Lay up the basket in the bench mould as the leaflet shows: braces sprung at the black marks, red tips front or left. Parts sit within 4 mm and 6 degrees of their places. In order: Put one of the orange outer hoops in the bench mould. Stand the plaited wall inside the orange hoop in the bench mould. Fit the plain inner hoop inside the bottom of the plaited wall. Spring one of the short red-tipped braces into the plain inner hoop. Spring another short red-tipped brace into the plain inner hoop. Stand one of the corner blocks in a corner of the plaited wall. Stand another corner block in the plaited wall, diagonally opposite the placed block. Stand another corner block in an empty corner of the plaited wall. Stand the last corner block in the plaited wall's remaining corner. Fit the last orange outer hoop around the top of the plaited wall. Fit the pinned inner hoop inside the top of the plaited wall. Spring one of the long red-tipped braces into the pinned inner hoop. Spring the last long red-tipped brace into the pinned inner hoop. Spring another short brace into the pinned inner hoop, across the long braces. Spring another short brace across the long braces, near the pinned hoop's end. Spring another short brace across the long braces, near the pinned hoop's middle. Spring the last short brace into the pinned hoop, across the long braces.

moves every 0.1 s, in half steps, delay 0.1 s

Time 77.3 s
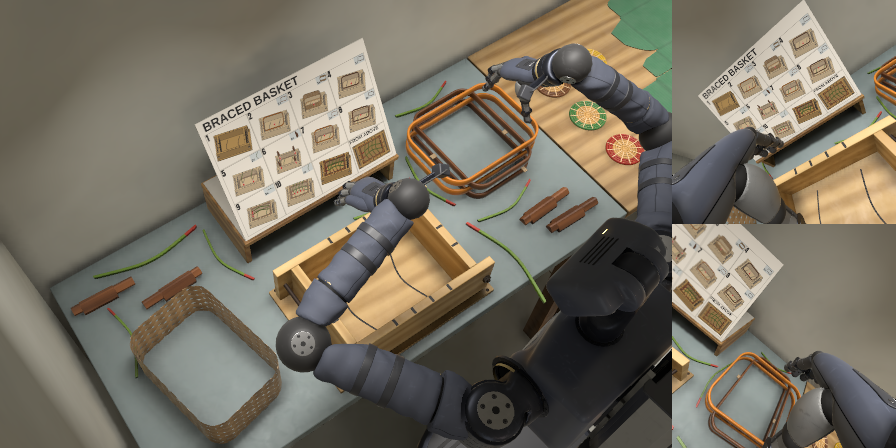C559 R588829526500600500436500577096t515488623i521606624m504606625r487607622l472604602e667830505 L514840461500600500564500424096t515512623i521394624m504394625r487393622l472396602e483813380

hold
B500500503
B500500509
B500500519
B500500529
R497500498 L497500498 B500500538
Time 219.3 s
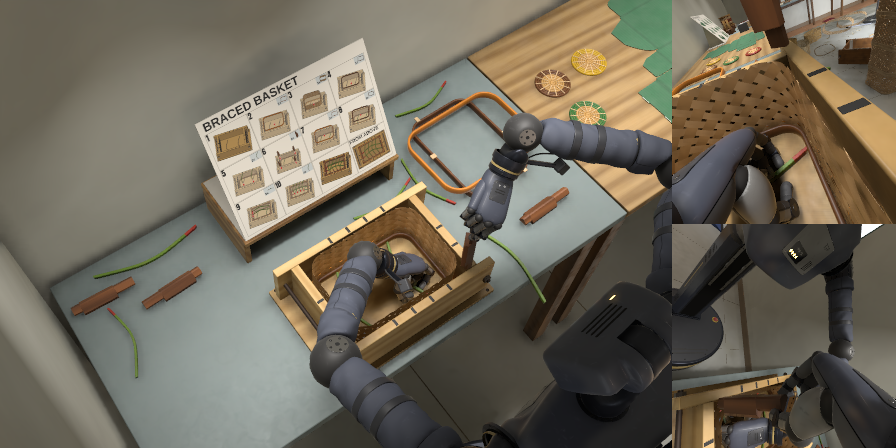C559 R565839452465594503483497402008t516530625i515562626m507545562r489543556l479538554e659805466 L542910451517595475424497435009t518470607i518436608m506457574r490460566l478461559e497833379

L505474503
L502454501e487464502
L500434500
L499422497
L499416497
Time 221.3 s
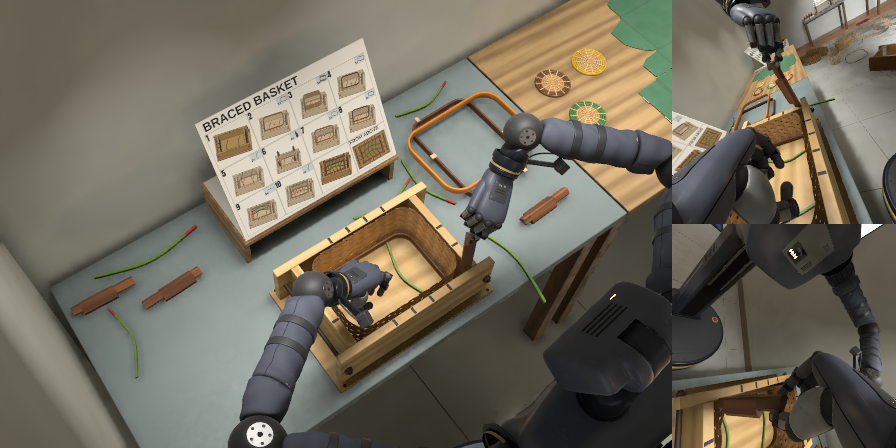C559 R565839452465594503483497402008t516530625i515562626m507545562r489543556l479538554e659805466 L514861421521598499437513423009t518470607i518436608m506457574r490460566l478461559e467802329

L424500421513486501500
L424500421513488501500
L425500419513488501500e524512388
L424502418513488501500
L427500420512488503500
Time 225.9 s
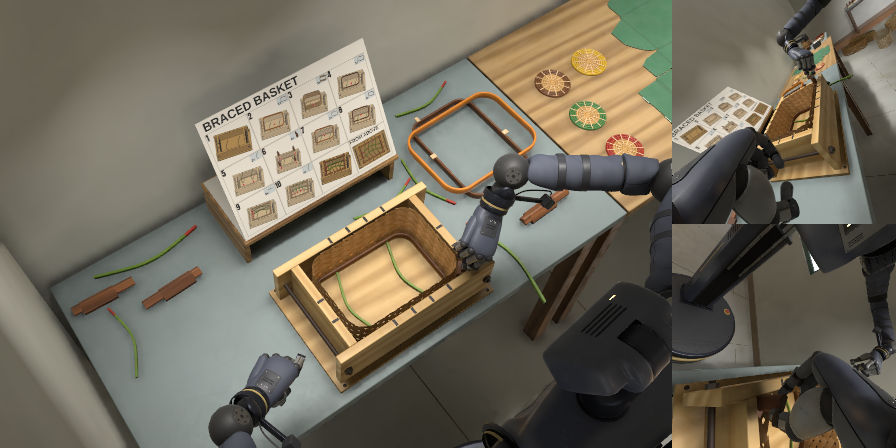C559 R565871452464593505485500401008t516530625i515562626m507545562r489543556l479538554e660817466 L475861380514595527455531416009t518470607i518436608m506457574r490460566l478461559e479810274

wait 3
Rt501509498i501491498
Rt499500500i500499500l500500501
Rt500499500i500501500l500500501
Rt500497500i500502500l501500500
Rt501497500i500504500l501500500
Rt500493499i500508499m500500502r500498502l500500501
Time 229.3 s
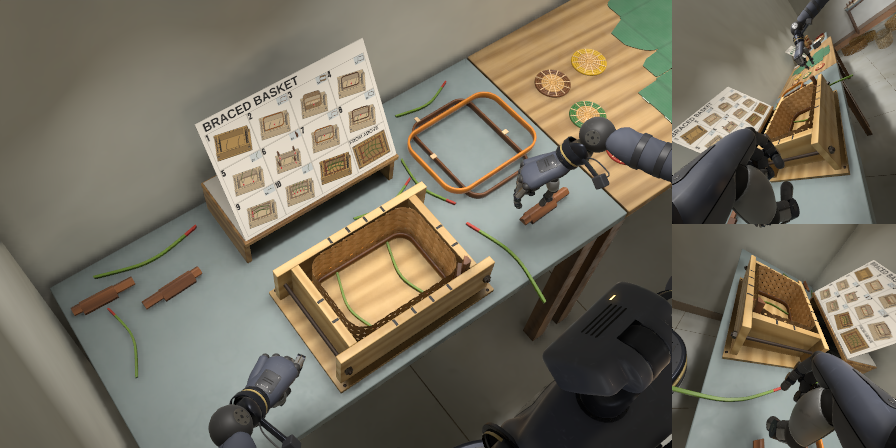C559 R606873490500600491400500491022t515521624i515573625m506543574r490540566l478539560e690812451 L475861380514595527455531416009t518470607i518436608m506457574r490460566l478461559e479810274

R556524553483550501500
R558526552485548502500
R558526552485548505500
R558526552485550505500
R558526552484550507500
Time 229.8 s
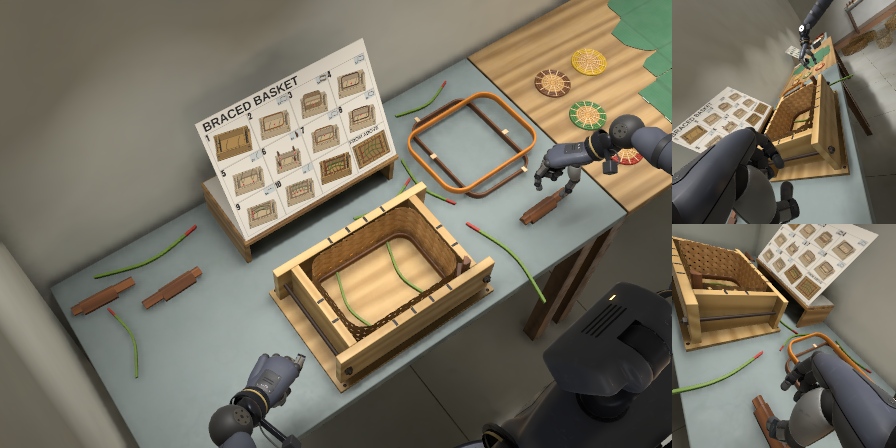C559 R621879504490597477407499537022t515521624i515573625m506543574r490540566l478539560e694813448 L475861380514595527455531416009t518470607i518436608m506457574r490460566l478461559e479810274

R559528550486550508500
R559530550487550511500
R549534542489546510500e503502499
R536538529492540509500
R520530517494528506500
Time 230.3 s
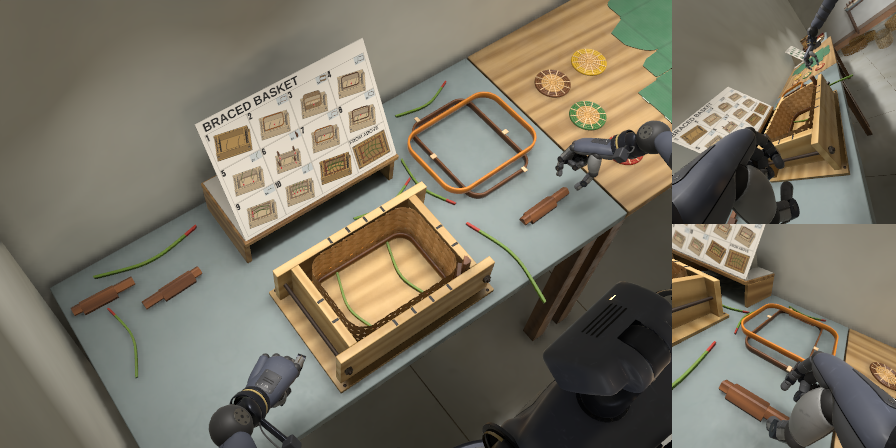C559 R635887517471592473432500573022t515521624i515573625m506543574r490540566l478539560e696814446 L475861380514595527455531416009t518470607i518436608m506457574r490460566l478461559e479810274

R510516506496514502500
hold
R500500500
hold
R498514503
R496540510502498501500
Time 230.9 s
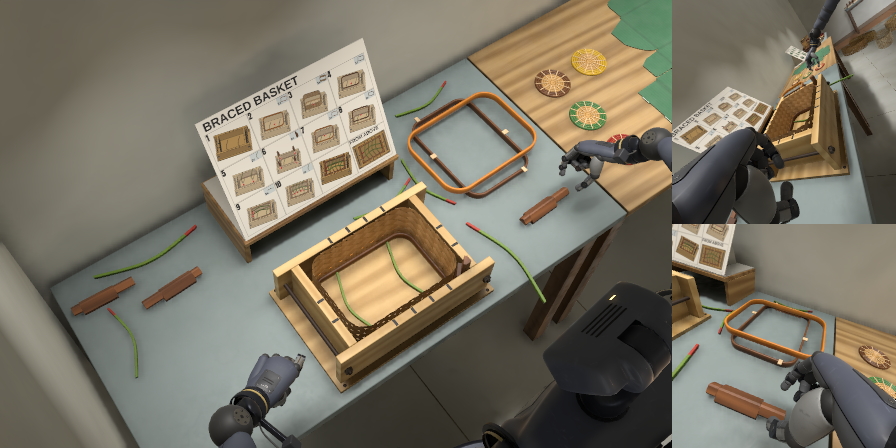C559 R637891518466591474440500580022t515521624i515573625m506543574r490540566l478539560e696815446 L475861380514595527455531416009t518470607i518436608m506457574r490460566l478461559e479810274

R497558512
R499566509
R500558504
R500546500501500498500e486528503
R501528498e495526501
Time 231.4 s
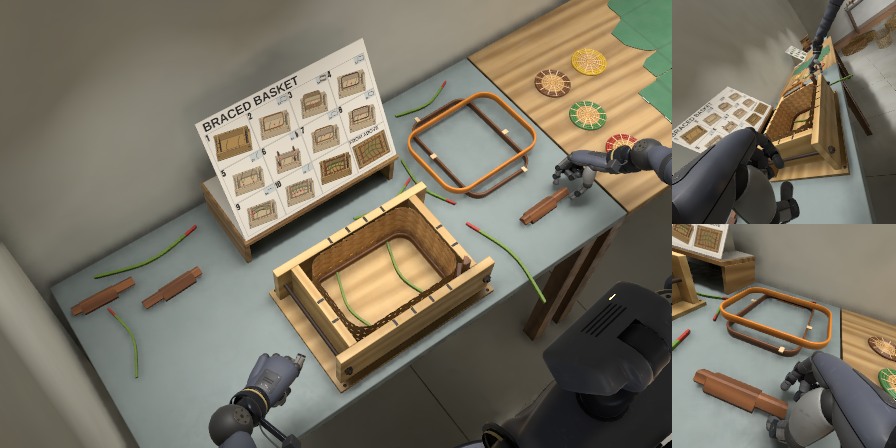C559 R636904520466590474439500579022t515521624i515573625m506543574r490540566l478539560e689821451 L475861380514595527455531416009t518470607i518436608m506457574r490460566l478461559e479810274

R501514498e498512499
hold
Rt499500500
hold
Rt499504500i500496500
hold
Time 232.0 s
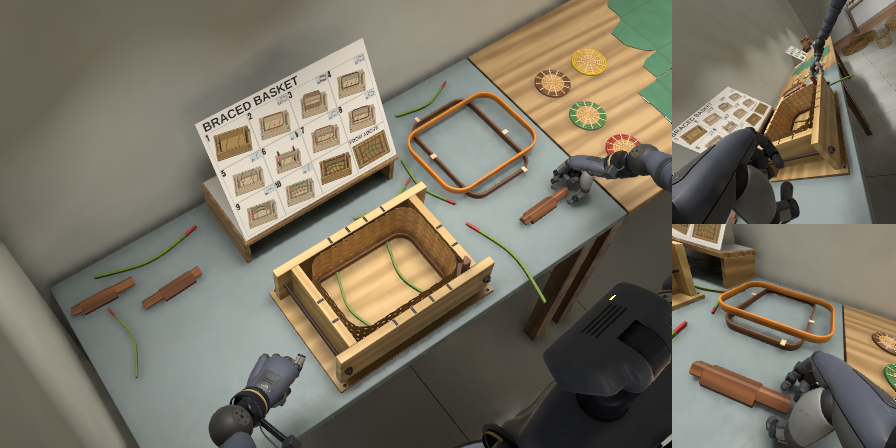C559 R636908520467591474439500579022t516521624i515573625m506543574r490540566l478539560e688825451 L475861380514595527455531416009t518470607i518436608m506457574r490460566l478461559e479810274

Rt499505500i500496500
Rt499504500i499496500
Rt499504500i499496500
Rt499504500i500496500
Rt499505500i500495500
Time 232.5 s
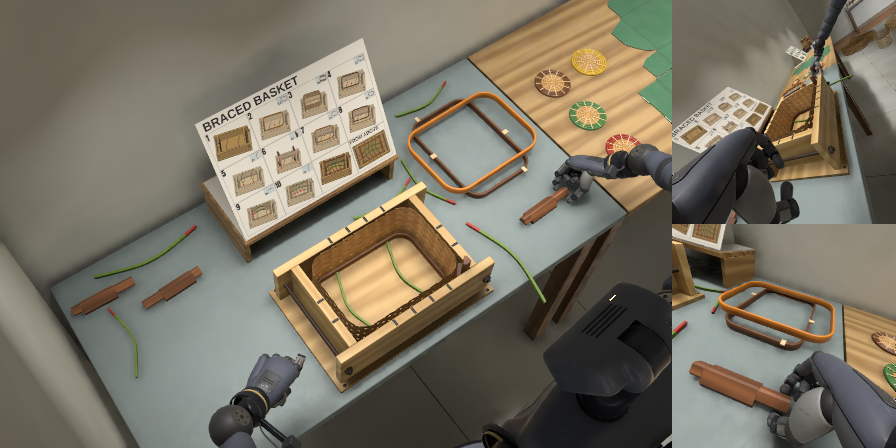C559 R636908520467591474439500579015t516525625i515567625m506543574r490540566l478539560e689824451 L475861380514595527455531416009t518470607i518436608m506457574r490460566l478461559e479810274

Rt499505500i500495500
Rt499505500i500495500
Rt499506500i501495500
Rt499504499i500497499
Rt500508497i501493497m500500498r500501498l501501498
Rt500510497i501491497m500500497r500500497
Rt500509497i501493498l501500497
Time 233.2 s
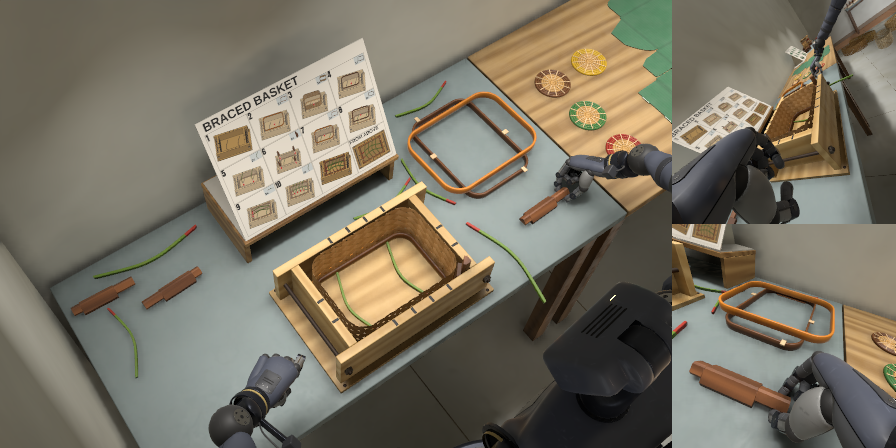C559 R636908520467591474439500579009t516529625i515562625m506543573r490540565l479539559e689824451 L475861380514595527455531416009t518470607i518436608m506457574r490460566l478461559e479810274

R500496500t499505499i500496499m500500497r500500497l500500497
R500486500t499504499i500497499m500500497r500500497
R497466498m500500497l500501498
R491442495t500504499m500500497r500501498
R482424487
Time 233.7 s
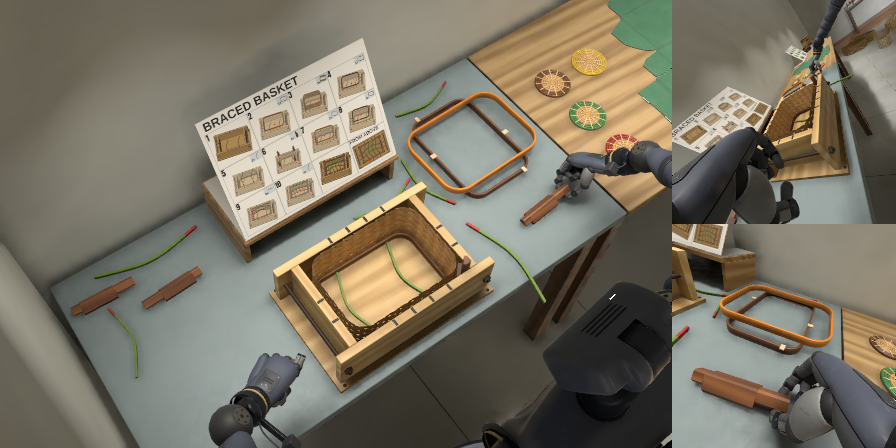C559 R636903520467591475439500579009t515529624i515563625m506544569r490540561l479540555e690823450 L475861380514595527455531416009t518470607i518436608m506457574r490460566l478461559e479810274

R473416479
R460416469
R447418460t501505499i501495499
R435426453t501506499i501494499
R429438447t501507498m500500499r499501499l500500499
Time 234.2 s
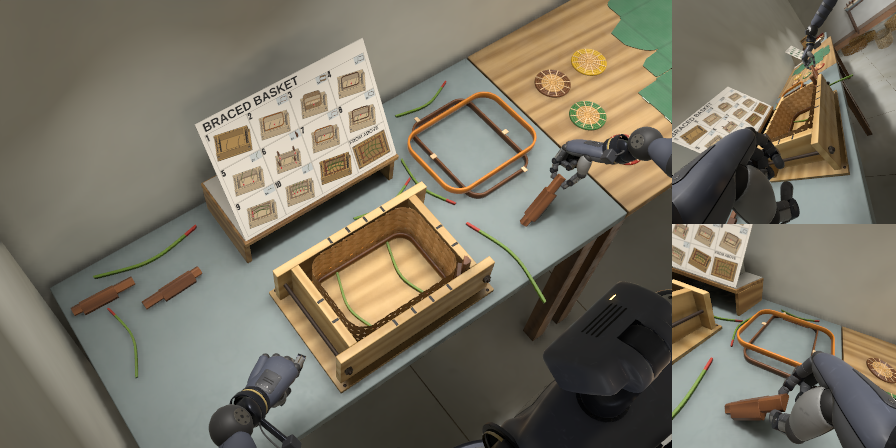C559 R626882512467591475439499579009t515529624i515563625m506544567r490541560l479540555e698814444 L475861380514595527455531416009t518470607i518436608m506457574r490460566l478461559e479810274

R429446447t501508498i501493498m500501498r499501498l500501498
R436448451t501509498i501492498m500501498
R454458465t501508498m500501497r500501498l500501498
R478480482r500501498
Rl500500498
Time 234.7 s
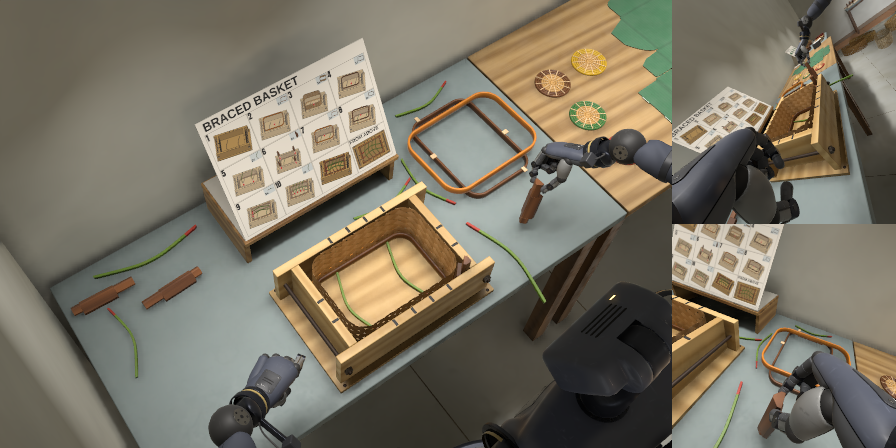C559 R610868500467591475439499579009t516530624i515563626m506545564r490542557l478542552e700811441 L475861380514595527455531416009t518470607i518436608m506457574r490460566l478461559e479810274

Rt501505499i501494498l500500499
Rt501503499i500496498m500499502r500500501l501499501
R500500500m500499503r500499502l501499502
R498494499t501506499i501494499m500499503r500499503l501499503
R489470495500502500500t501511497i501490497
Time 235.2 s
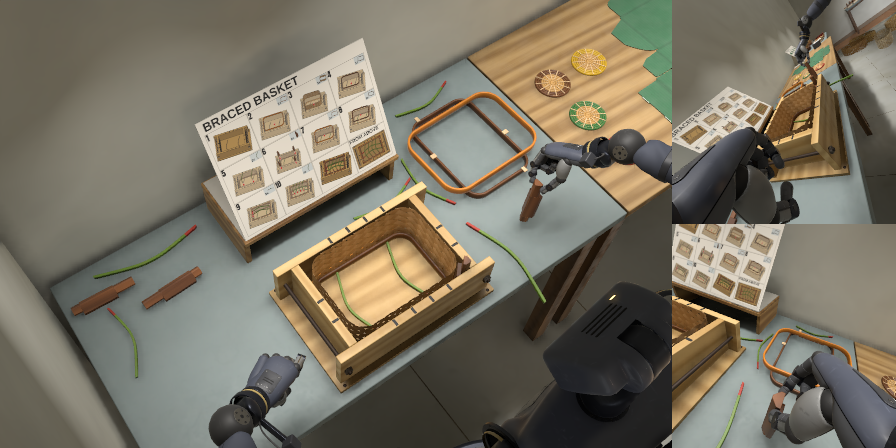C559 R610869500467591475439500579009t516529624i515563625m507544566r490542558l479541553e700811441 L475861380514595527455531416009t518470607i518436608m506457574r490460566l478461559e479810274

R475446492500506500500t501515496i502485496m500501499r500500499l500501500
R452432482500510500500i502485495m500501498r500501498l500501498
R430430473500514500500t501515496m500501498
R420432470501518498500t502517495i503484494m500501498r500501498l500500498
R417436470501518498500t502520494i504480493
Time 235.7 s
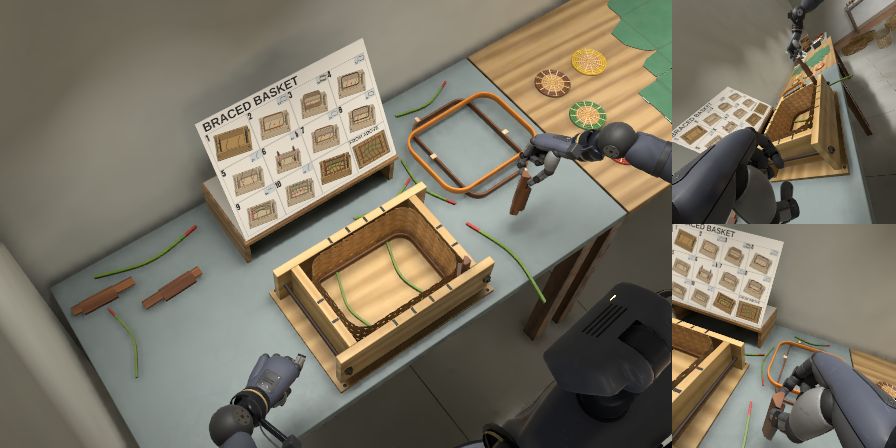C559 R598854496465591478446500584008t516530624i515562625m507545564r490542557l478541552e698811444 L475861380514595527455531416009t518470607i518436608m506457574r490460566l478461559e479810274

R414440468500518500500t502523492i504477491
R412444467500518500500t502526490i504474489
R409450465500518500500t503529488i504472487l500501500
R406458466500516500500t503532486i506469485e417488555
R403466464500516500500e406484550
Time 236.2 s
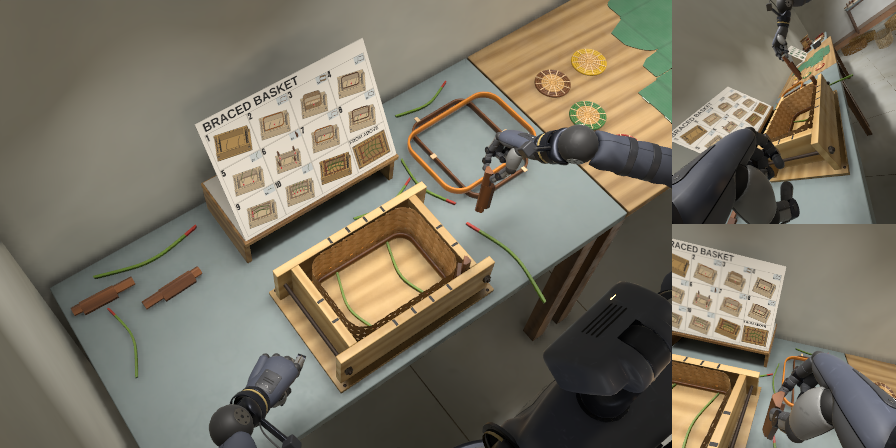C559 R575839487462591485461499592007t516531624i516562625m507545563r490543556l478542551e683811456 L475861380514595527455531416009t518470607i518436608m506457574r490460566l478461559e479810274

R401474463503518499500t503528488i504471486m500500499e394484547
R400482465501518498500t502520493i503479492r500501499l501500499e388488542
R398486463500518500500t502513496i502485495e381486533
R399494462500518500500e376486523
R399498462503518499500i502485495e375484513
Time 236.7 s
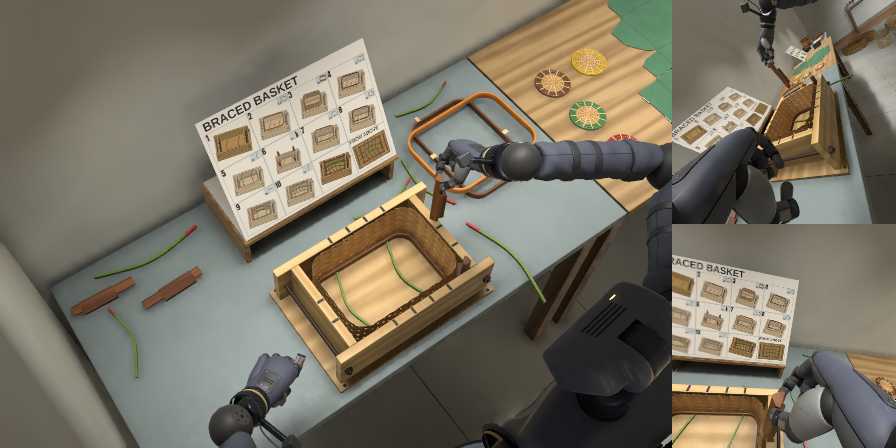C559 R548833477461592491476499597008t517531624i516562625m507545562r490544556l478542550e655807467 L475861380514595527455531416009t518470607i518436608m506457574r490460566l478461559e479810274

R396500462503516499500t501515496
R396498462501516498500
R399500462500518500500
R399500462500518500500
R399500462500518500500l500500501e377484460
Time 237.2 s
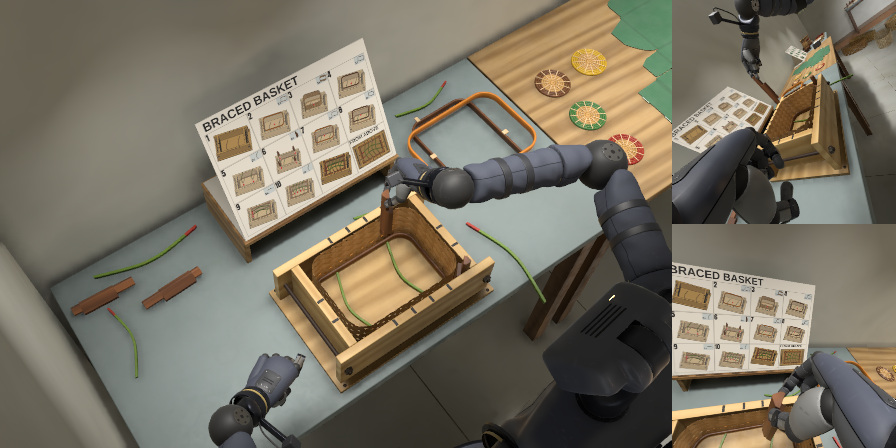C559 R520833467461592498492498600008t517530624i515562625m507545562r490544555l478542550e621804466 L475861380514595527455531416009t518470607i518436608m506457574r490460566l478461559e479811274

R398500463503518499500t501517494i503484494e385480451
R398500463503516499500t501520493i503481493
R399500462500516500500t502523492i504477491
R401504463500518500500t502526490i505474489e396484417
R407512464502516501500t503529488i506472487e404480411
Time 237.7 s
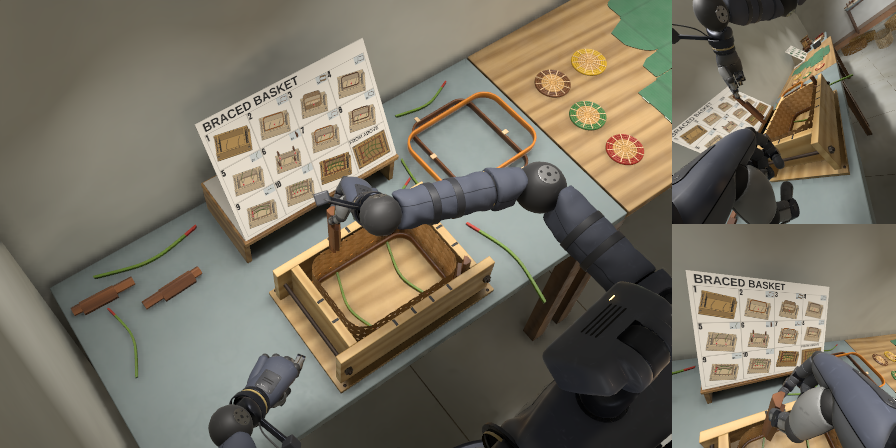C559 R493833457462593505508498600008t517531624i515562625m507545562r490544556l478542551e589801452 L475862380514595527455530416009t518470607i518436608m506457574r490460566l478461559e479810274

R433522475502512501500t503532486i506469485e431498429
R463534487502508501500e464514459
R488526500
Rt502524491i505475490
R502500501t501516495i503483494l500500499
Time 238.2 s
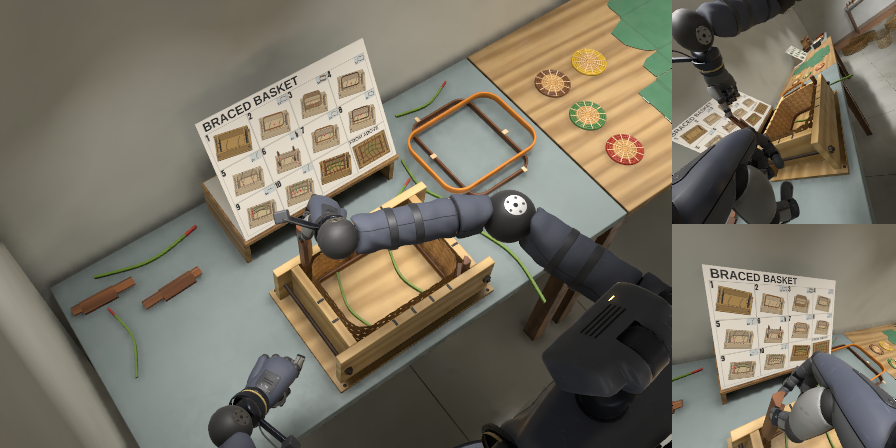C559 R480839453463592509516497599007t517531624i515562625m507545562r490544556l478542551e574801436 L475862380514595527455531416009t518470607i518436608m506457574r490460566l478461559e479810274

Rt500514496i502485495
hold
Rl501500500
Ri503485495l502498503
R502498501
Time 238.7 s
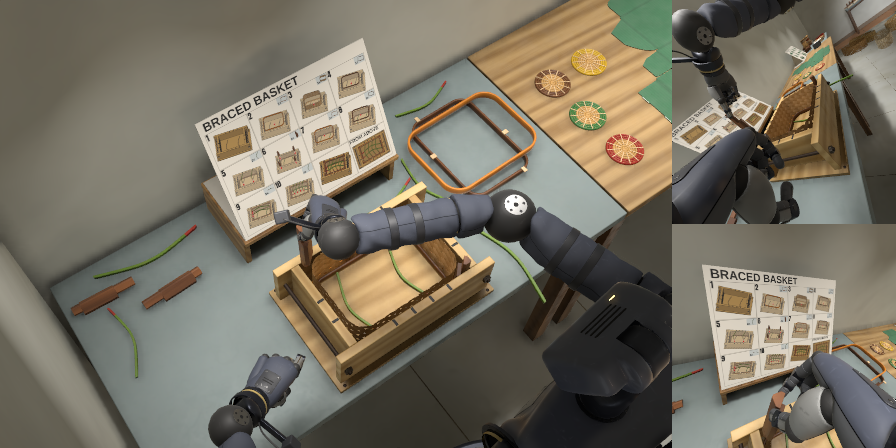C559 R480839453463592509516497599008t516530624i515562625m507545562r490544555l478542550e574801436 L475861380514595527455531416009t518470607i518436608m506457574r490460566l478461559e479810274

Rl501498503
Rl501498502
Rt502515496
hold
hold
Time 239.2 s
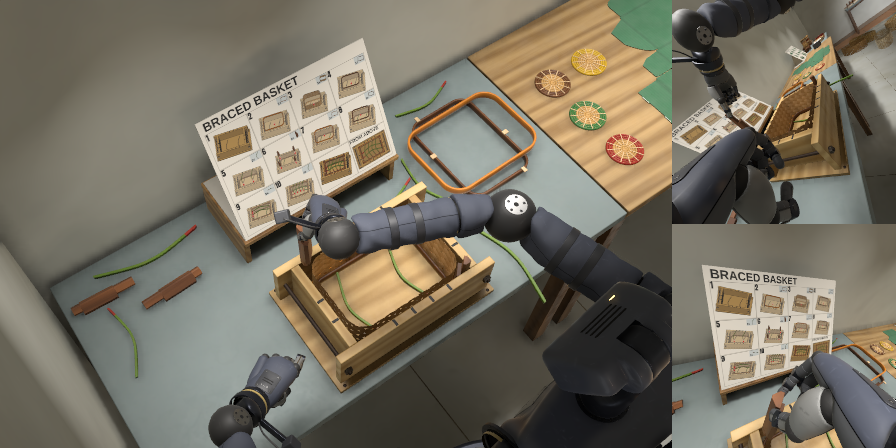C559 R480839453463592509516497599008t516530624i516562625m507545562r490544556l479539554e574801436 L475861380514595527455531416009t518470607i518436608m506457574r490460566l478461559e479810274

hold
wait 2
R500500500499504502500
R503500499498508503500
R504504498499508502500
R504508498
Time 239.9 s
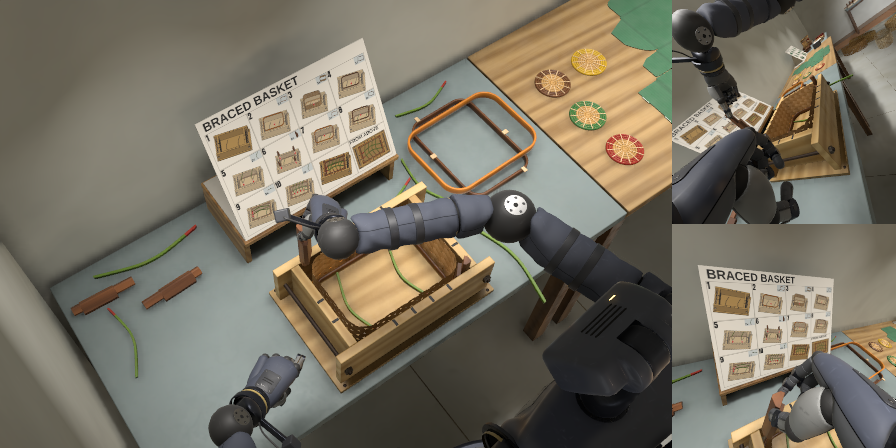C559 R480839453462592509519498598008t516530625i516562625m507545562r490544556l479538554e574801436 L475861380514595527455531416009t518470607i518436608m506457574r490460566l478461559e479810274

R503510499
R504510500
R504512500
R504512500
R503510499
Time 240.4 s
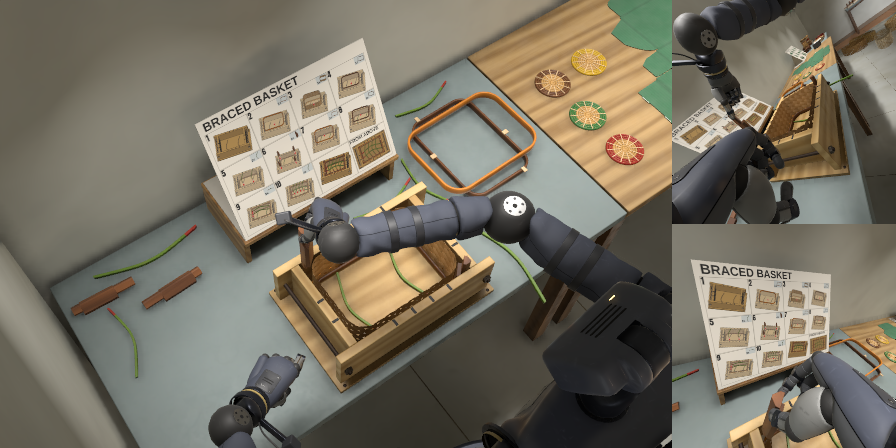C559 R481842452462592510521498598008t516530625i516562625m507545562r490544556l479538554e574802436 L475861380514595527455531416009t518470607i518436608m506457574r490460566l478461559e479810274

R503510499
R505510499
R510508499
R510506499
R504506500500500504500
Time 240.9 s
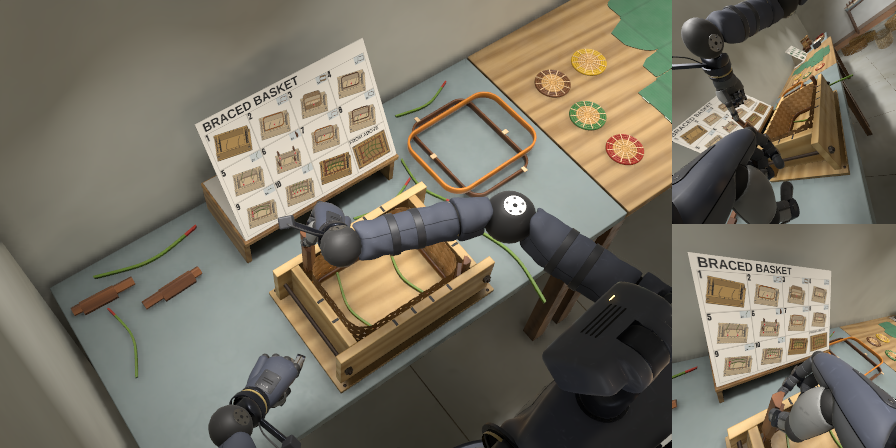C559 R482845452462592510521498598008t517530625i516562625m507545562r490544556l479538554e575804438 L475861380514595527455531416009t518470607i518436608m506457574r490460566l478461559e479810274

R496506500500500507500
R493504500500500507500
R492504502503500507500
R493506503501500505500
R497508501
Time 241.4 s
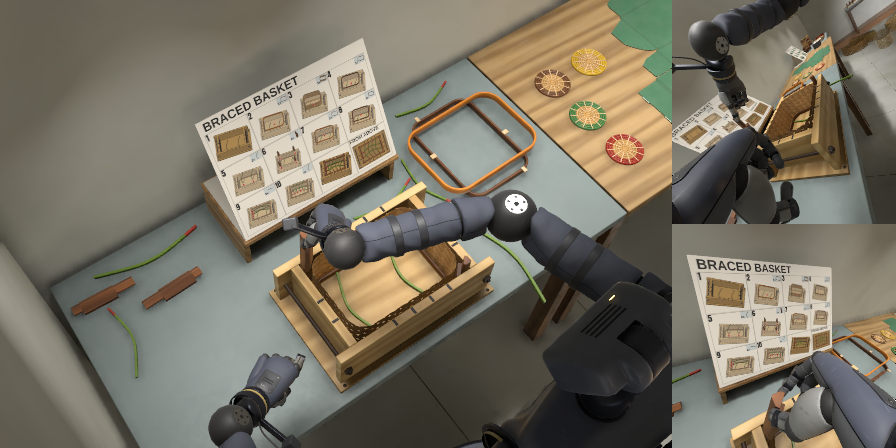C559 R481846452457590511521498598008t516530625i516562625m507545562r490544556l479538554e576805439 L475861380514595527455531416009t518470607i518436608m506457574r490460566l478461559e479810274

R500508500500500500500
R503506499500500493500
R503504499498500492500
R501506498
R500510500
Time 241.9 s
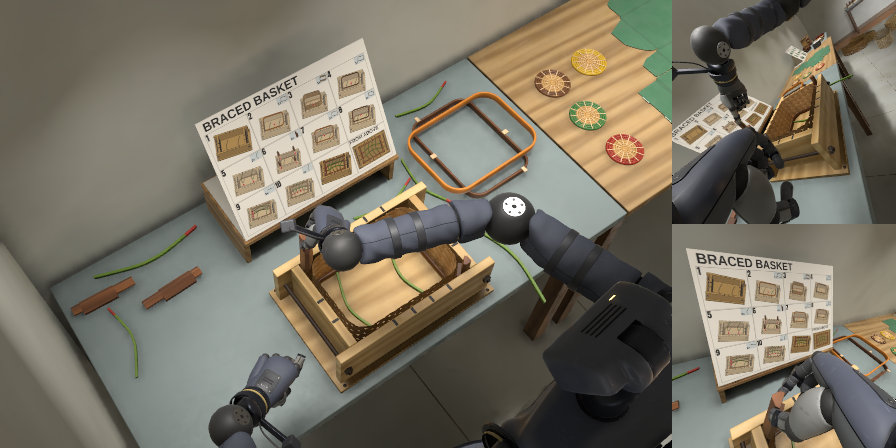C559 R481848452460591510521498598008t516530625i516562625m507545562r490544556l479538554e575806438 L475861380514595527455531416009t518470607i518436608m506457574r490460566l478461559e479810274

R500508500
R500504500
hold
hold
R500504500
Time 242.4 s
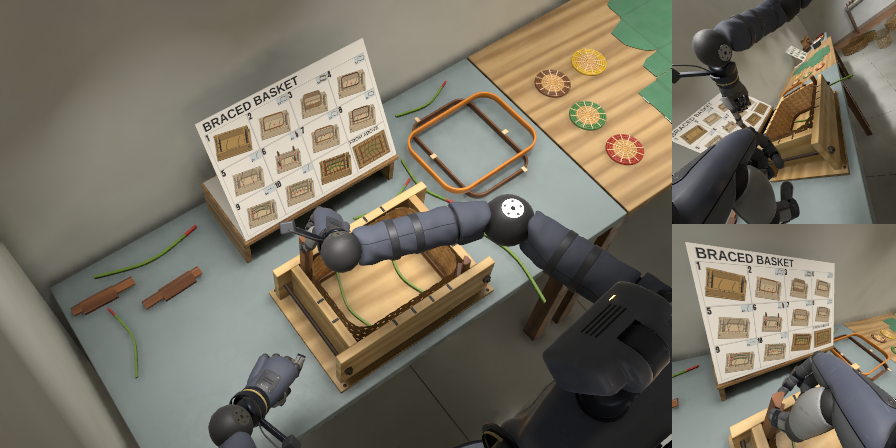C559 R481850452460591510521499598008t516530625i516562625m507545562r490544556l479538554e575807438 L475861380514595527455531416009t518470607i518436608m506457574r490460566l478461559e479810274

R500532500
R499564502e493528496
R497582501e499550495
R497586501e498560492
R500568500e500548493
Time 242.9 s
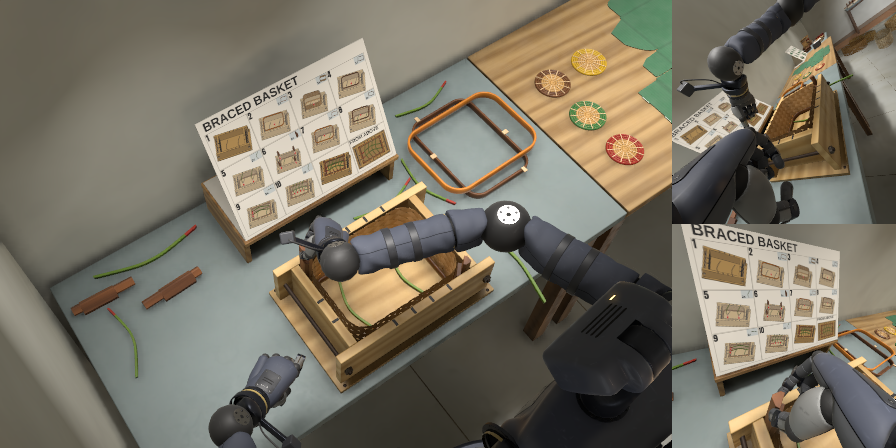C559 R481861452460591510521498598008t516530625i516562625m507545562r490544556l479538554e574814437 L475861380514595527455531416009t518470607i518436608m506457574r490460566l478461559e479810274

R500542500502500501500
R498522499
R500514500
hold
hold
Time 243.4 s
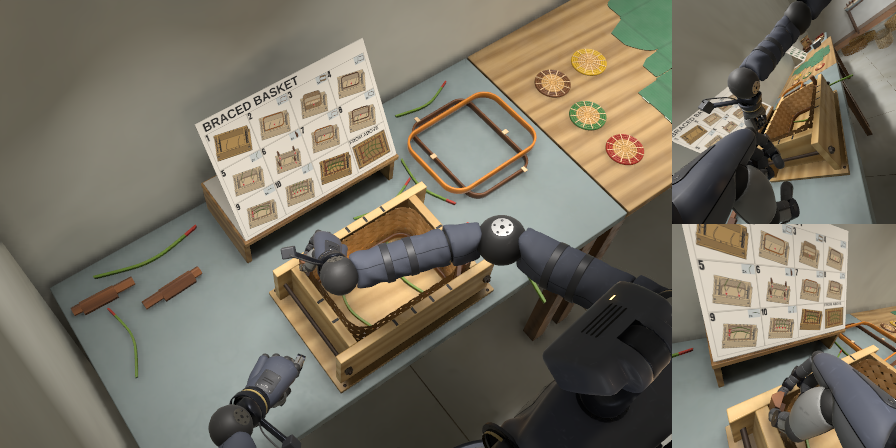C559 R480873453460591511521498598008t516530625i516562625m507545562r490544556l479538554e574821435 L475861380514595527455531416009t518470607i518436608m506457574r490460566l478461559e479810274

hold
Lt500501501i500498502
Lt500507509i498490511
Lt501519516i497475517
Lt501533515i498467513
Lt500531508i500473505
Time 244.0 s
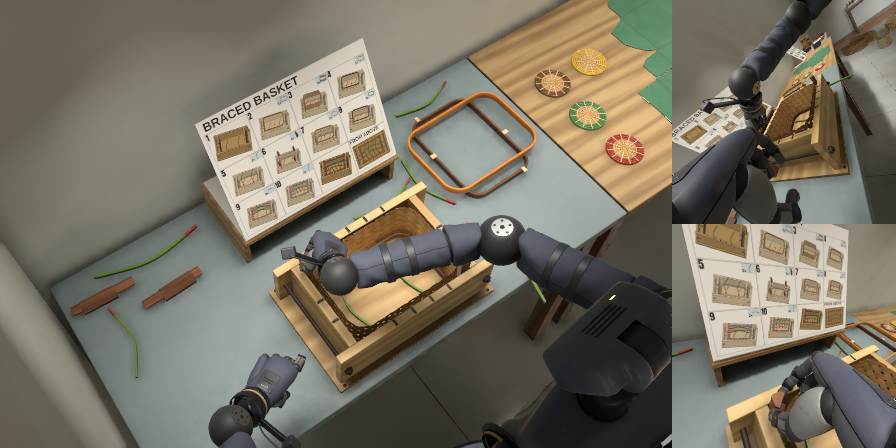C559 R480873453460591510521498598008t517530625i516562625m507545562r490544556l479538554e574821435 L475861380514595527455531416031t518483620i515418623m506457574r490460566l478461559e479810274

Lt498523501
Lt497511499i501493499
Lt497505499i500497499
hold
R500502500t501508498i501492498 L492494505500494500500t499489501i499509501
Rt499500500i500499500 L478482513497482501500i500512501
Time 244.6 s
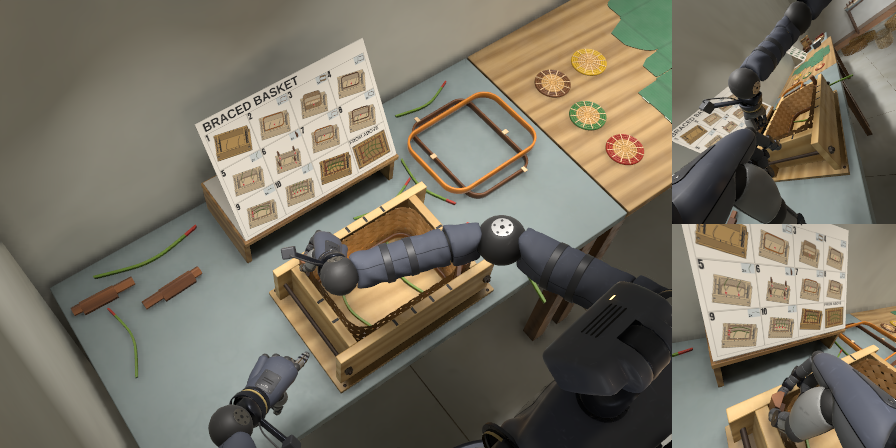C559 R480873453460591510521498598008t517530625i516562625m507545562r490544556l479538554e574821435 L475861380514595527455531416071t515512623i515396624m506457574r490460566l478461559e479810274

Rt500498500i500502500 L456488522492470502500t500485501i500512501
Rt500497500i500503500 L435512533489462503500t500488500
Rt500497500i500504500 L423532542488458504500t500488500i500508499
Rt500493500i500507500m500499503r500499502l500500501 L419538544488456504500t500488500i500509500
Rt499493500i499507500m500499506r500498505l500500502 L418540542489456503500t500488500i500510500
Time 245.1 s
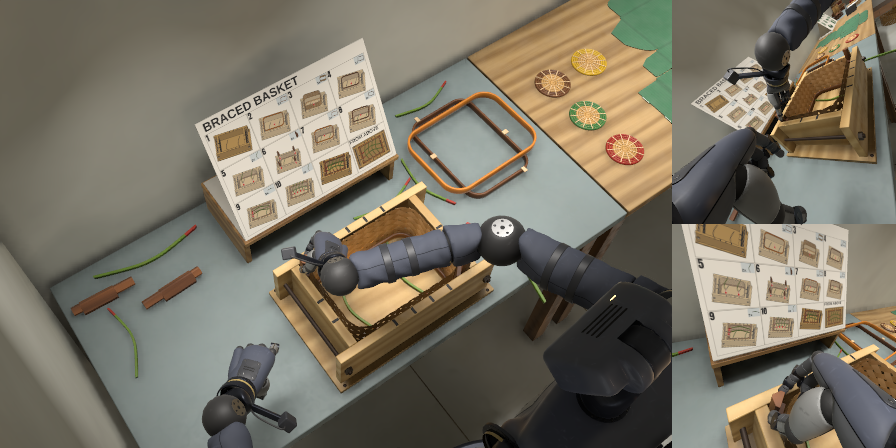C559 R480873453460591511521498598013t516527625i516565626m507545562r490544556l479538554e574822435 L462863386506597523479523405043t515492624i515411626m506457574r490460566l478461559e476810279

Rr500499503l500501504e500502500 L418542542490456501500t500490500i500511500e476494555
Rm500500506r500498506 L420542543488456500500t500499500i500503500e475492564
Rm500500506r500500504l500500503 L418540542487456502500t501487498i501515498m500500498r500500498l501500498e476494570
L418544542488458500500t500501500i500502500m499500500r500500501l501500500e480496575
Rm500499503r500500502 L418546542489456498500t501489498i501514497m500500499r500500499l501500499e481496585
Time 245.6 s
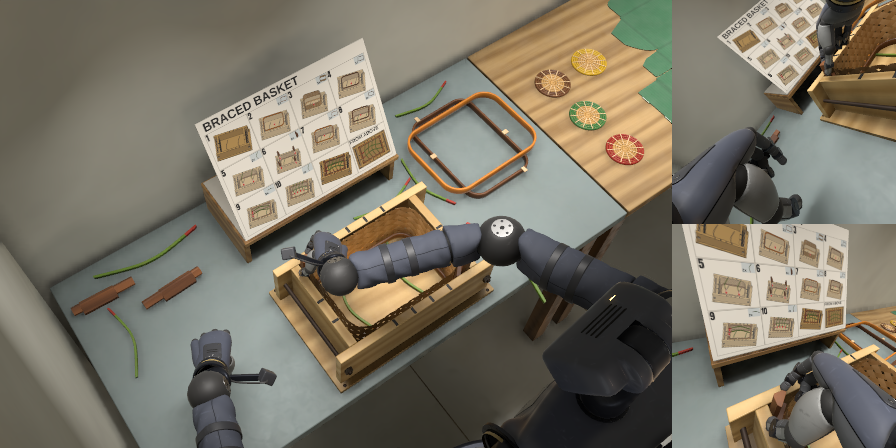C559 R480873453460591511521498598023t516520625i515572626m507544571r490541563l479539558e574822435 L439874397499599512518512402024t515480624i515425626m506457574r490460565l478461559e470809295

R501490498l500500501 L421546541489456498500t499504500i499497500m500500501r500500501l500500501e485500589
R500472500 L422548539489458498500t500502500m500500501e490506593
R502456501r500499501 L436548531490464496500r500500501e496510584
R500444500 L460546520492470498500t500502501e501512564
R511444502501492498500r500499501 L480534509496480500500
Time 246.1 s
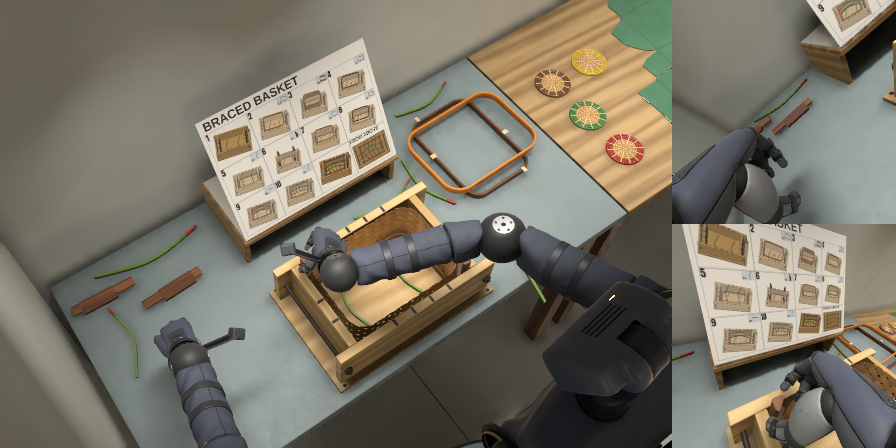C559 R480868453459591510521498598023t516520625i515572626m507543574r490541565l479539560e574819436 L419886407500600503553502415021t515478624i515428625m506457574r490460566l479461559e466810318

R530448504503480495500 L492516502
R557464511502468492500e567474571 L498504499499498502500
R583482518504460490500e595478586
R601494519506456490500e616488587
R606500518508454491500e622490577
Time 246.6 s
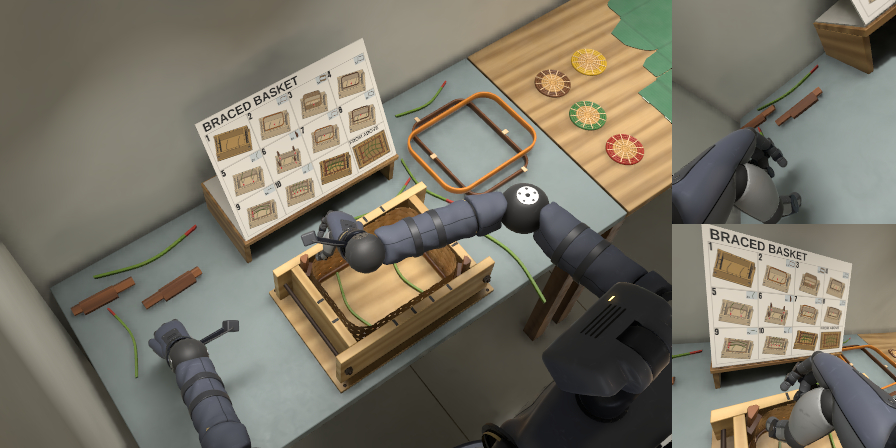C559 R491857454463593505500495600023t516520625i515572626m507543574r490540566l479539560e587812450 L416891408500600501561500420022t515479625i515428625m506457574r490460566l479461559e466811323

R604502517508454491500e625486564
R604506517508454491500
R603502519510454492500
R604504517510454492500
R604504517509454494500e641492516
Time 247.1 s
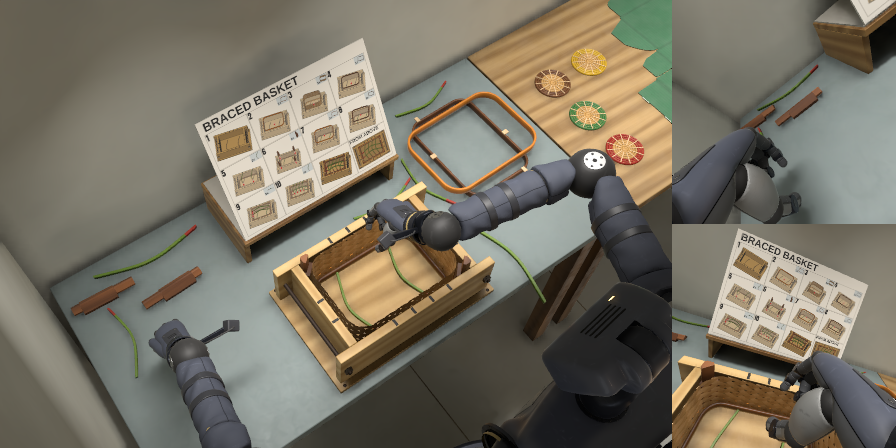C559 R519857459469595499458488590023t516520625i515572626m507543574r490540566l479539560e621810467 L416891408500600500560500420022t515479625i515428625m506457574r490460566l479461559e466812323

R604506517509454496500e642488502
R603506516511454497500
R603504516511454497500
R603504519511454497500
R603506519512454500500 L500498500
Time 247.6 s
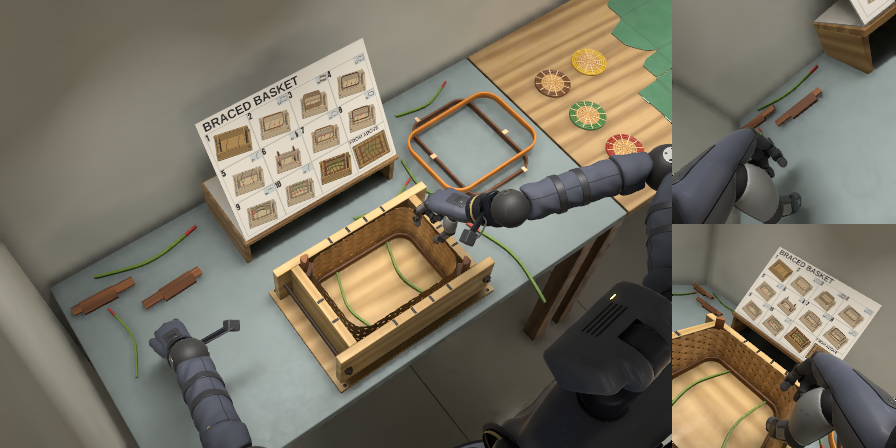C559 R547859464474597497424482563023t516520625i515572626m507543574r490540566l479539560e658808467 L417891408500600500560500420022t515479625i515428625m506457574r490460566l479461559e466811323

R598506516512456500500
R588504514511460502500e589488451 Le498500499
R578504515508464502500
R575504515508466502500
R576504514508466502500
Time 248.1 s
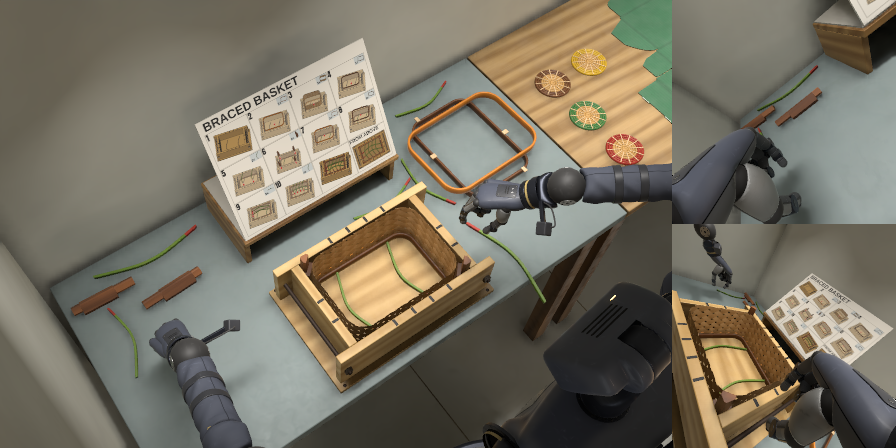C559 R572860468474597497407476528023t516520625i515572626m507543574r490540566l479539560e686806454 L417891408500600500560500420022t515479625i515428625m506457574r490460566l479461559e466811323

R579504513508464502500
R585504514510462504500
R588506514509460505500
R577504512506464506500
R558502509504472505500
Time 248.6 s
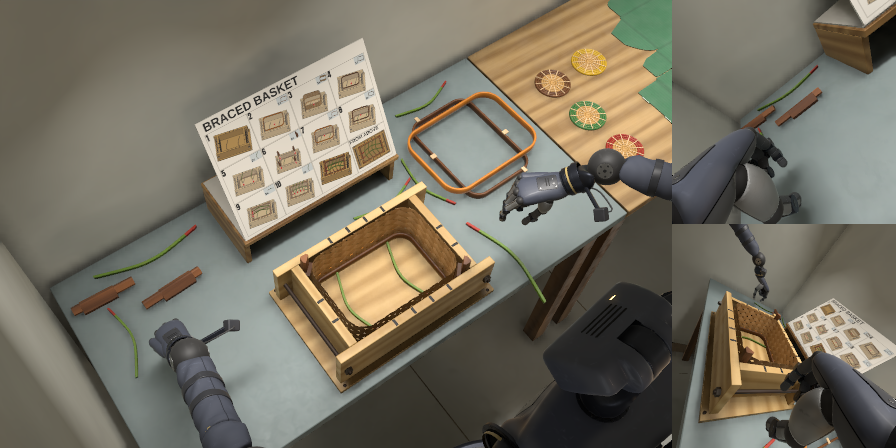C559 R594861472472596496404472495023t516520625i515572626m507543574r490540566l479539560e700810442 L417890408500600500560500420022t515479625i515428625m506457574r490460566l479461559e466811323

R532502505503484502500
hold
hold
hold
B501500500
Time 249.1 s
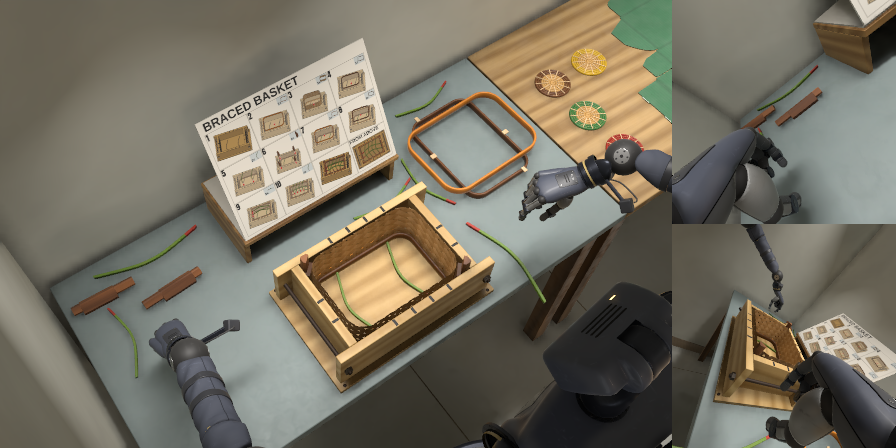C559 R602861474470595495407469482023t516520625i515572626m507543574r490540566l479539560e702810439 L417891408500600500560500420022t515479625i515428625m506457574r490460566l479461559e466811323

B508500500
R500500500 B521500500
B536500500
B548500500
R496504507498498499500 B556500500
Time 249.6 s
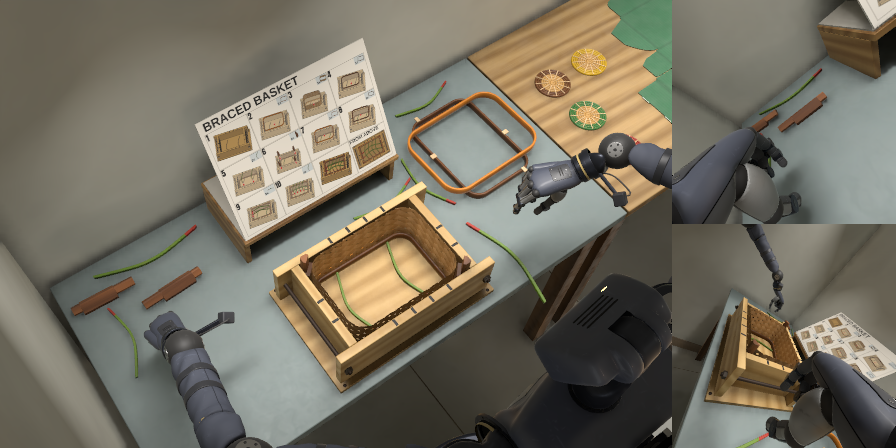C559 R598861480470595495407469482023t516520625i515572626m507543574r490540566l479539560e697810446 L412890414499600501560501420022t515479625i515428625m506457574r490460566l479461559e461811330

R498502503 B559500500
B558500500
B552500500
B542500500
B529500500
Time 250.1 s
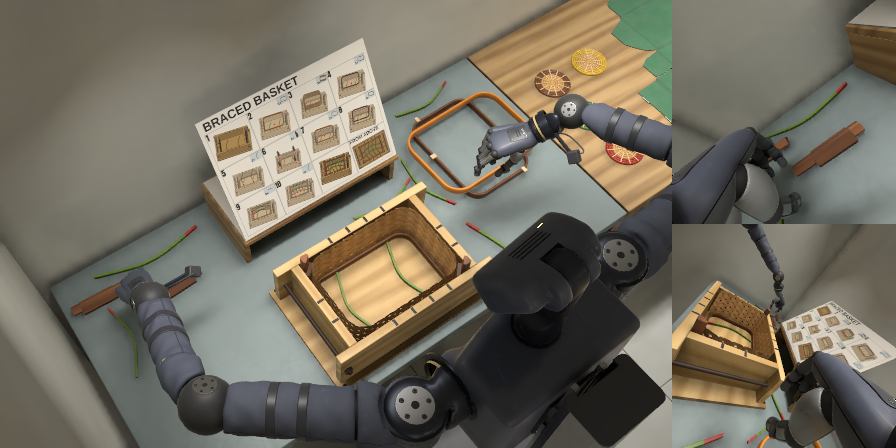C559 R579862505470595494407470481023t516520625i515572626m507543574r490540566l479539560e679810470 L394891439500600500560500420022t515479625i515428625m506457574r490460566l479461559e443811354

B514500500
hold
hold
hold
hold
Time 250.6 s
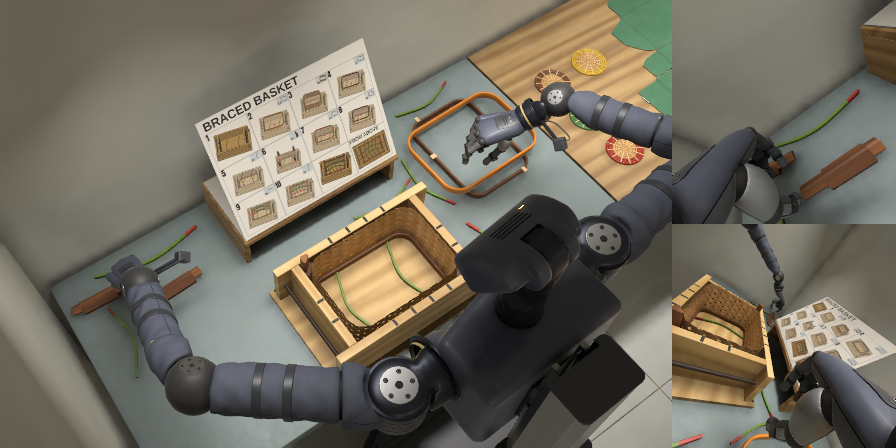C559 R575861510470595494407470481023t516520625i515572626m507543574r490540566l479539560e675810477 L389890444500600500560500420022t515479625i515428625m506457574r490460566l479461559e439811360

hold
hold
hold
hold
R500500500
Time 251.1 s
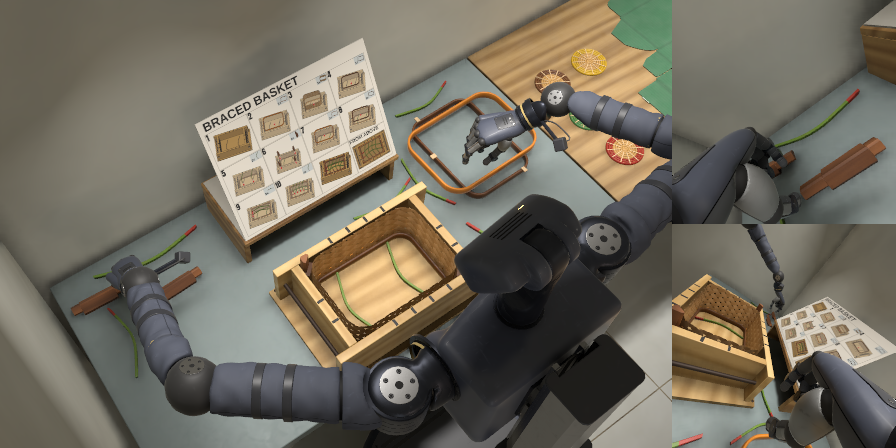C559 R575861511470595494407470481023t516520625i515572626m507543574r490540566l479539560e675810477 L389890444500600500560500420022t515479625i515428625m506457574r490460566l479461559e439811360

L500502500
L501522498
L502548497500498500500
L502564497
L501564498500498500500
